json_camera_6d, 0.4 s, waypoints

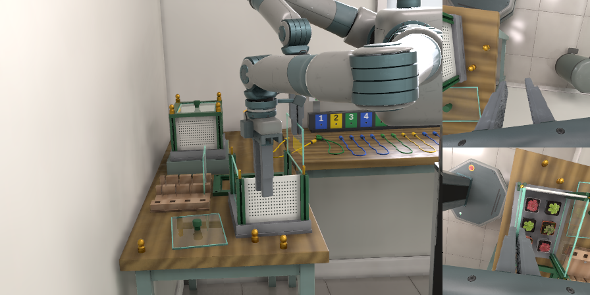R 205 -48 1451, 5 97 25, -100 7 -5, 3. L 96 91 1196, 5 97 26, 24 24 -94, 33. Base. Camera 586, -5 -97 -25
{"right": {"position": [0.205, -0.048, 1.451], "rotation": [0.061, 0.243, -0.968, -0.997, 0.067, -0.046], "gripper": 0.003}, "left": {"position": [0.096, 0.091, 1.196], "rotation": [0.969, -0.111, 0.221, 0.242, 0.237, -0.941], "gripper": 0.033}, "base": [0.000, 0.000, 0.000]}

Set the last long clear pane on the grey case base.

{"right": {"position": [0.209, 0.016, 1.468], "rotation": [0.054, 0.249, -0.967, -0.998, 0.054, -0.041], "gripper": 0.000}, "left": {"position": [0.096, 0.091, 1.196], "rotation": [0.969, -0.111, 0.221, 0.242, 0.238, -0.941], "gripper": 0.033}, "base": [0.000, 0.000, 0.000]}
